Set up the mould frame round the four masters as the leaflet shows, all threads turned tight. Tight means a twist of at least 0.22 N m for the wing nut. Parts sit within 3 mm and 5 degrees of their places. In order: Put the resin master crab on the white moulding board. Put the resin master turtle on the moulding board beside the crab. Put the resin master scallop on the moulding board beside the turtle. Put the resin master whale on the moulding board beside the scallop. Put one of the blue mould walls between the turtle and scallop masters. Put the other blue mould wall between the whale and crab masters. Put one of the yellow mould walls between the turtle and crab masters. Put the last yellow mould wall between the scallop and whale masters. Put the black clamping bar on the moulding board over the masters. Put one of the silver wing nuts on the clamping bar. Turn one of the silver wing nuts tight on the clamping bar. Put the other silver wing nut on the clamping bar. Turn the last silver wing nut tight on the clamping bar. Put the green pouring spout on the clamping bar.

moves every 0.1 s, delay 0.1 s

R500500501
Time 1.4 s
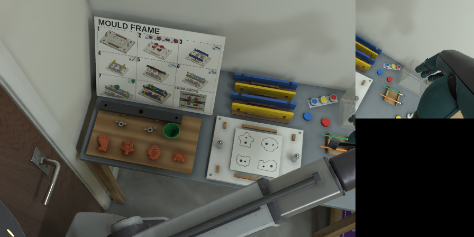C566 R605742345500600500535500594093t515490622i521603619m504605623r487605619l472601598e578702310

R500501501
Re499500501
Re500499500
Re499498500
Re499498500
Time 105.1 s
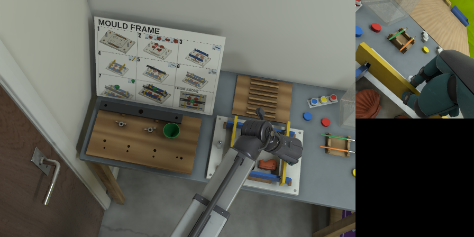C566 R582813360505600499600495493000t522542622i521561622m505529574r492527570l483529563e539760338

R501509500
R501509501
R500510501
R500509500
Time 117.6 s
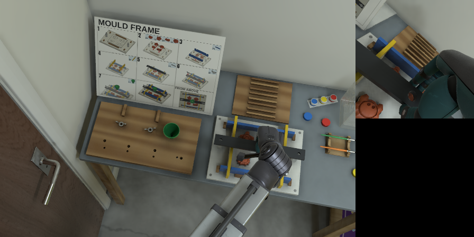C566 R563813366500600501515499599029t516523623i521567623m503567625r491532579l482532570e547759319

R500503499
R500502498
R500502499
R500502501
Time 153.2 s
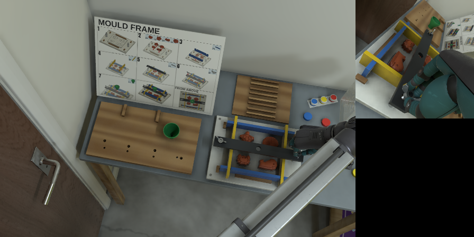C566 R594810360501600500402501522008t514536621i523560622m506557622r492529564l483531556e603756341

R500500500500500502500
R501501500501500504500
R501502500
R500503500
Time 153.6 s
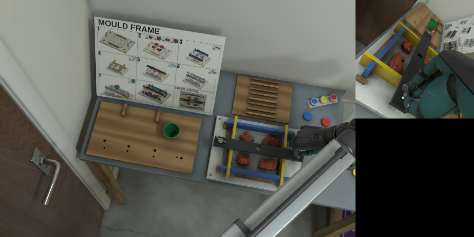C566 R594810360497600501403497522008t514535621i523560622m506557622r492529564l483531556e604757341

R499502501
R500502501500504500500
R500502501500521500500
R500502500499539500500
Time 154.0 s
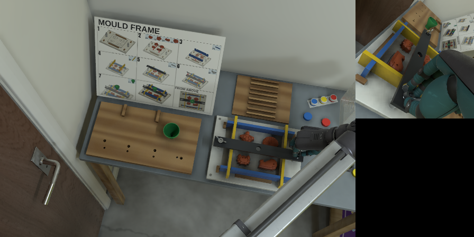C566 R594811360497600501404497529008t514536621i523560622m506557622r492529564l483531556e604759340

R499500499500548500500t502514495i498489497m500495498
R499500498500550500500i498489497
R499500498500549500500t505514495m500495498
R500500499500549500500
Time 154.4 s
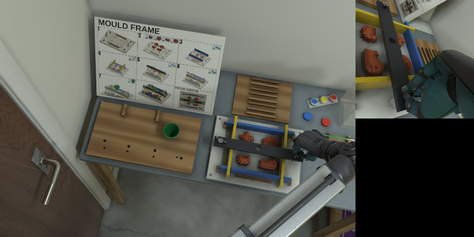C566 R594812359498600501446498584007t512536621i523559622m506557622r492529564l483531556e596759324

R499500499500550499500
R498501499500550499500
R498501500500549499500
R498501500500549499500
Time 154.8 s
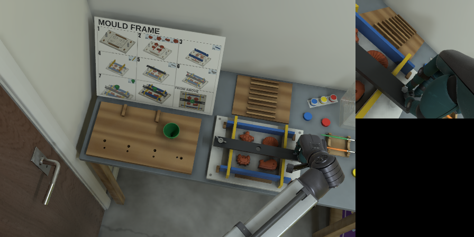C566 R594812359499600502518499598007t513537621i524560622m506557622r492529564l483531556e577758314

R497501500500549499500
R497501501500550499500
R498501501499550499500
R498501501499549499500
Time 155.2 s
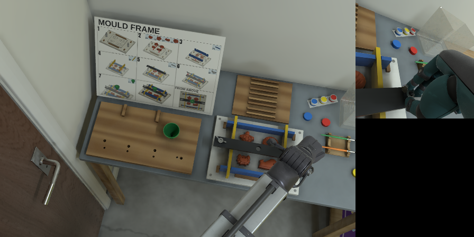C566 R593812359500600502580499560007t513537621i524560622m506557622r492529564l483531556e558758319

R498501502499549499500t505513495i498487496m500494497
R498501502499546499500
R499500502499529499500
R499500502499511499500
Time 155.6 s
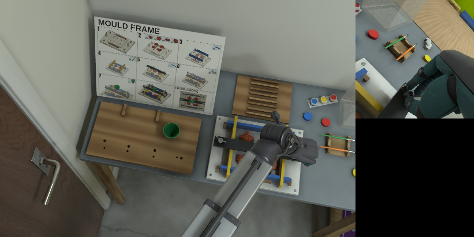C566 R593812359502600501600498496007t513537621i524560622m506557622r492529564l483531556e550758335

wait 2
R499501501t505510496i498491497m500496498
Rt502504499i499497499m500499499
Rt500499500i500501500m500501500r500500499
R500500502500500501500r500500499
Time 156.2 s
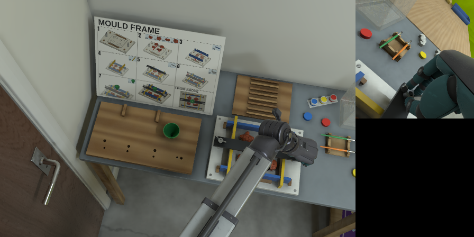C566 R593812359503600500600497491007t513536621i524560622m506557622r492529564l483531556e549758337

R501499501t500499500m500501500r499500500
R503499501t500499500i500501500r499500500
R505498502t500497500i500503500m500503500r500501500
R506498501t501493500i500507500m500509500r500500503l500499504
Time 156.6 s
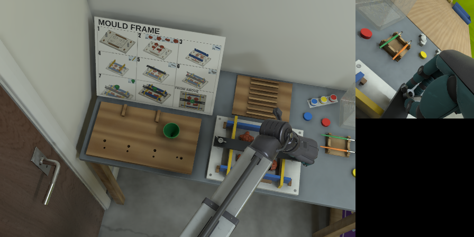C566 R593811359502600500600498491011t513534622i524561622m506559622r492529564l483531556e550758338

R506498501t503489499i500510500m500512500l500500505
R506498501t504487499i499512500m500513500r499501509l499500509
R506499501500499501500t504485499i499513500m500512500l500500506
R505500500500499502500t501490500i499510500m500509500l500500506
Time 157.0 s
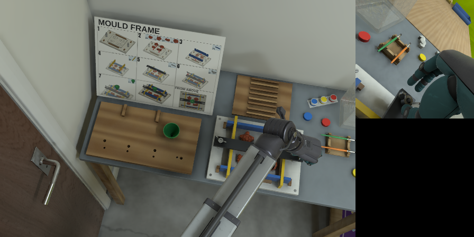C566 R596810359502600500600498491034t514522621i524572623m506571622r492529569l483531561e552757338

Rt500497501i500505501r500501503l500500504
Rt499501501i500500501r500501503l500501504
Ri500499500r500501503
Rl500501502
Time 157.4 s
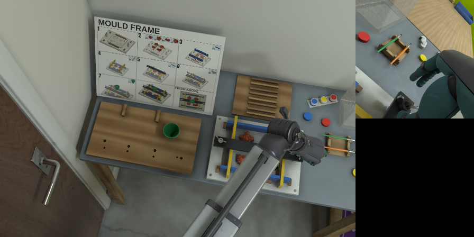C566 R597810359500600500600500492052t515514622i524581623m506580622r492531576l482531567e554757338

R500500502t500501500l500501502
R503500509500495500500l500501502
R507500515500490500500
R511501515500489500500
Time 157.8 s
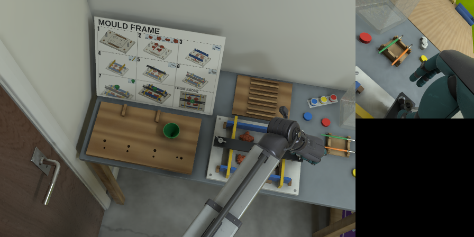C566 R597810361500600500600500495050t515515622i524580623m506580622r492531578l482532570e555757339

R514500512500488500500
R516500506500488500500
R516500501500488500500
R513500496500489499500
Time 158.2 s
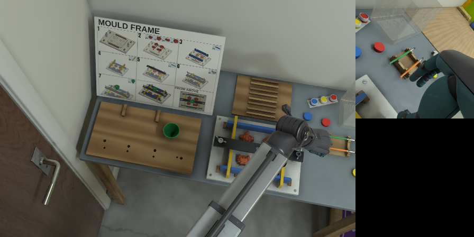C566 R603810366500600499599500513052t515513622i524580623m506580622r492531578l482532570e561757339

R510500492501489499500t499504499
R504500489501488500500
R498500488500488500500t497503499
R492500488500488500500t496502500
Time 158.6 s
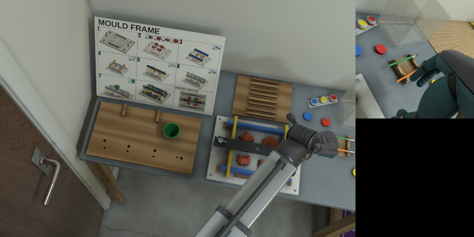C566 R607810363500600500595500530050t517515622i524580623m506580622r492531578l482532570e565757333

R488501490500488500500
R483501495500488500500t496498500
R481501500500488500500t497496500
R481501506500488500500t498494501
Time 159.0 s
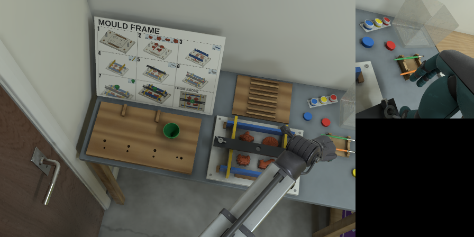C566 R602810359501600500588500547044t514521621i524580623m506580622r492531578l482532570e563757325

R483501511500488500500t500493501
R488501516500489501500t502493501
R493501518500489501500
R499500519500488500500t505497500
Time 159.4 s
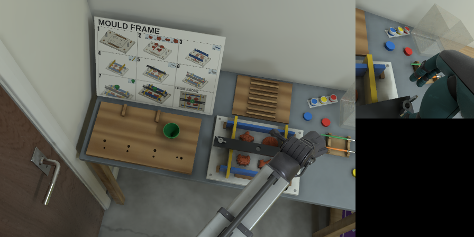C566 R596811363500600500578500562050t510515622i524580623m506580622r492531578l482532570e560757325

R504500519500488500500t506499500
R509500516501489500500t506502500
R512500511501489500500t504503500
R513500504500488500500t502505499
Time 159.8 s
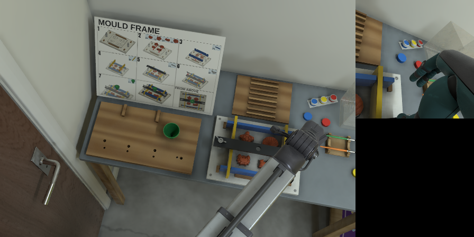C566 R597811371500600500566500575055t516510622i524580623m506580622r492531578l482532570e565757329

R512500499500488500500
R510500493500489500500t498504499
R507500489500489500500t496503500
R501501486500488500500t495502500
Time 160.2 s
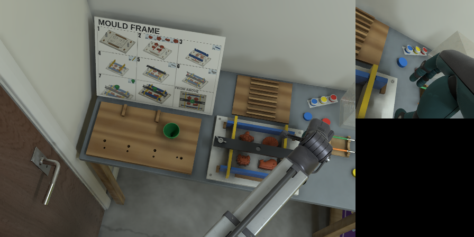C566 R601811371501600500551500586050t520515622i524580623m506580622r492531578l482532570e573757328

R496501485500488500500t494501500
R491501486500488501500t493498500
R486501488500488501500
R482502492500488500500t497494501
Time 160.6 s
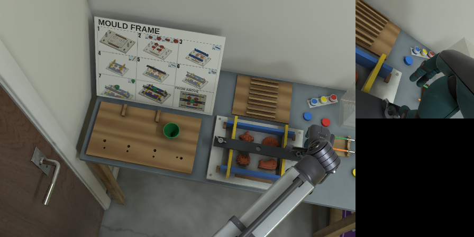C566 R600810365501600500535500594044t515521621i524580623m506580622r492531578l482532570e575757322

R480502498500488500500t499492501
R481501505500488501500t502493501
R483500510500489501500t504494501
R488500514500489500500t506497501
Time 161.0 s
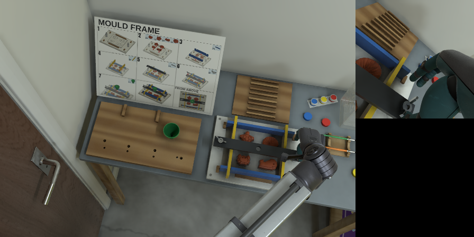C566 R592811364501600500517500599051t509514622i524580623m506580622r492531578l482532570e573757320

R492500516500488500500t507500500
R497500517500489501500t506502499
R502500516500489500500t504504499
R507500513500488500500t502505499
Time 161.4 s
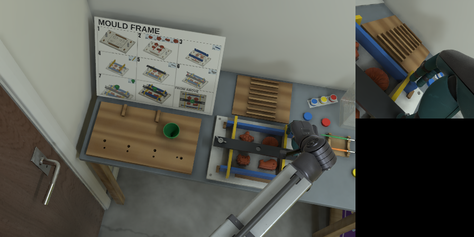C566 R589811370500600500500500600055t516510622i524580623m506580622r492531578l482532570e575757325

R511501508500488500500t500506499
R513501501500489500500t498505499
R512500495500489500500t496504499
R510500489500488500500
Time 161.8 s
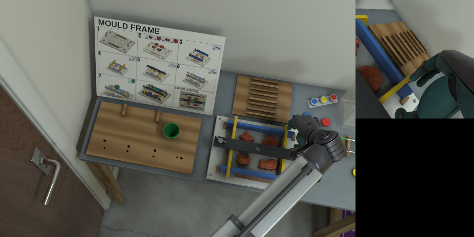C566 R592811374501600500482500598049t520516621i524580623m506580622r492531578l482532570e583758330

R507500485500488500500t494501500
R502501483500488500500t494498500
R497501482500489500500
R492501483499489501500t497494501
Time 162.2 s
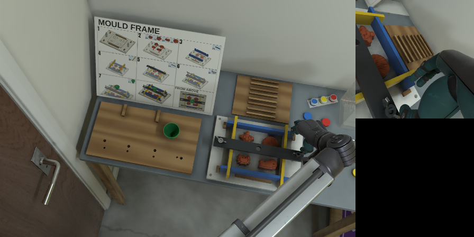C566 R594811368501600500464500593043t515522620i524580623m506580622r492531578l482532570e589757327

R487501486499488501500t499492501
R483500492500488500500t502492501
R481500497500488500500t504494501
R481500503499489500500t507498501
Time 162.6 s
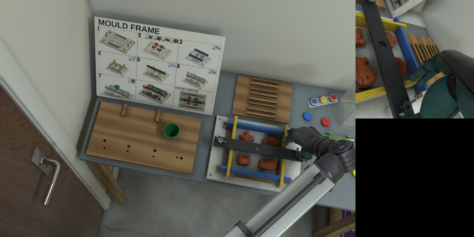C566 R590811362501600500448500586050t509515621i524580623m506580622r492531578l482532570e588758324

R483500508499489501500t508501500
R488500512500489501500t507503499
R493501515500489500500t504505499
R499501514500488500500t501505499
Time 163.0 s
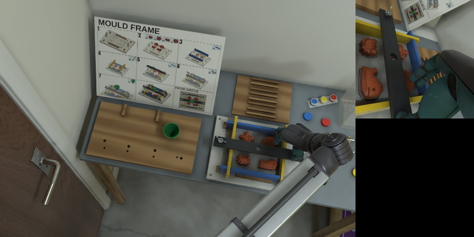C566 R583811365500600500434500575053t517512622i524580623m506580622r492531578l482532570e585758330

R504500512500488500500t498504499
R509500508500489500500t496503499
R513500504500488500500
R515500498500488500500t494502500
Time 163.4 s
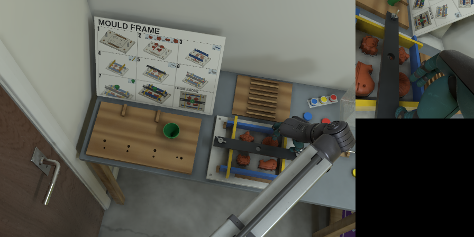C566 R583811369500600500422500562048t520517620i524580623m506580622r492531578l482532570e590758338

R515500493500489500500t494500500
R513501488500488500500t494498500
R509501483499488500500
R504501481499488500500t498494501
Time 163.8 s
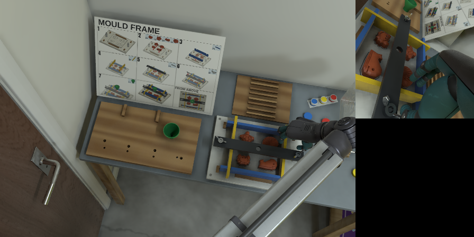C566 R589811367500600501412500547043t515522619i524580623m506580622r492531578l482532570e597758340

R498500481500488500500
R492500483500489500500t502494501
R490500486499490500500t505495501
R496500494499494500500t507498501
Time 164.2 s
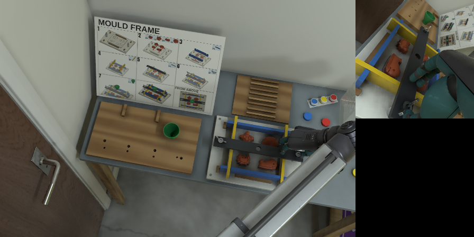C566 R588811359501600501405500530048t509517620i524580623m506580622r492531578l482532570e597758337

R505500502t508500500
R513499505t506502500
R517499504t501501500
R512499502500500500500t499500501
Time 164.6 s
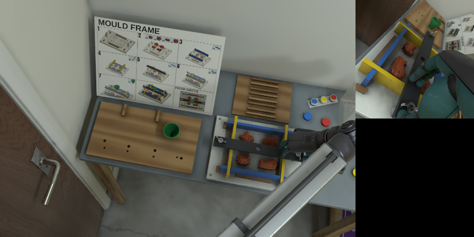C566 R590811358501600500403500525050t517515621i524580623m506580622r492531578l482532570e599758338

Rt498500501
hold
hold
Rt499501500i500498500m500499500
R500501501t499504500i500494500m500496500
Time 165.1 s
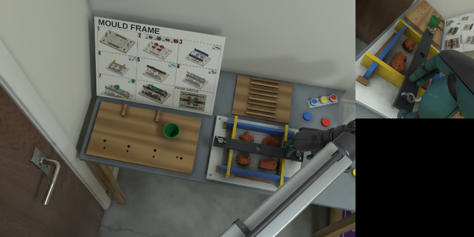C566 R593811358500600500403500525050t516515622i524580623m506580622r492531578l482532570e602758339

Rt500508500i500491500m500492500
Rt500510500i500489500m500490500
Rt500508500i500489500m500489500
Rt500507500i500494500m500490500
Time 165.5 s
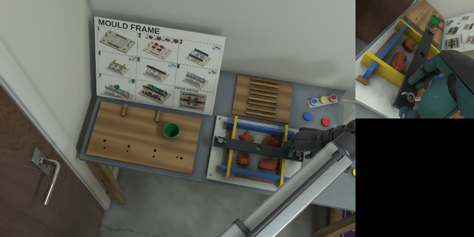C566 R593811359500600500403500525035t515522622i524571623m506572622r492531578l482532570e602758339

R500501500t500507500i500496500m500496500
R500501500500504500500t500503500i500497500m500497500
R499500501500523500500t500504500
R498500502500544500500t500503499
